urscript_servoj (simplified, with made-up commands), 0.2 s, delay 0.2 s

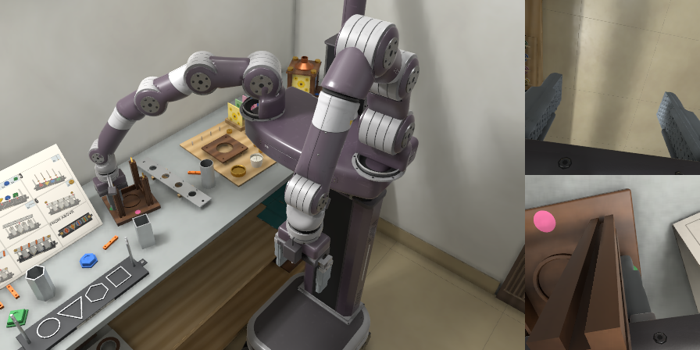R joints 49 87 17 39 1 37 55, 390 -566 39, 1 0 -100, 97 -25 1, 16. L joints 4 14 24 112 0 29 -3, 389 208 332, 0 0 -100, 0 100 0, 94. Torso joints 897. Base. Camera 884 546 1108, -57 -51 -65, -66 75 -1
right: servoj([0.8573, 1.5203, 0.2897, 0.6728, 0.0190, 0.6517, 0.9538])
right: rq_move(212)
left: servoj([0.0614, 0.2525, 0.4245, 1.9582, -0.0017, 0.5067, -0.0600])
left: rq_move(0)
set_torso([0.897])
set_base([0.000, 0.000, 0.0000])

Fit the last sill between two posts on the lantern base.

right: servoj([0.8570, 1.3222, 0.3622, 0.8149, 0.0200, 0.6351, 0.9532])
left: servoj([0.0625, 0.2522, 0.4249, 1.9587, -0.0012, 0.5059, -0.0615])
